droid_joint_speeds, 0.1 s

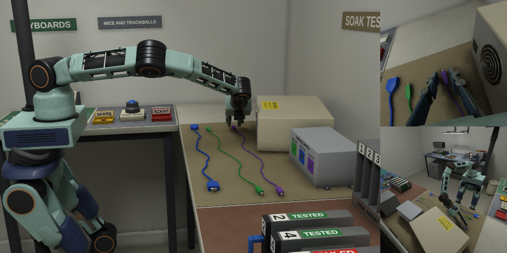R joints -154 -79 -124 64 -5 50 91, 682 212 36, 6 77 -64, 100 -9 0, 29. Torso joints 380. Camera 387 -1313 481, 7 96 -28, 100 -8 -3

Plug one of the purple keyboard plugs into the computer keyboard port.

[-0.01, -0.04, -0.01, -0.01, -0.01, -0.03, -0.02, 0.79, 0.000]
